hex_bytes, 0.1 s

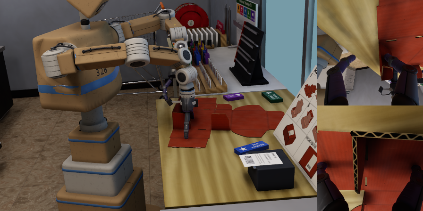R 81 673 1543, 1 100 0, 19 0 98, 126, tips 0 -102 126, 0 102 128. L 35 610 1777, -16 87 -47, 94 0 -33, 71, tips 0 43 145, 0 -45 147. Base. Camera 669, -2 34 94, 100 7 0

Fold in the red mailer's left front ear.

8008008008008008000008008008008008008007A17D488480080080066C800800800800800800800800800
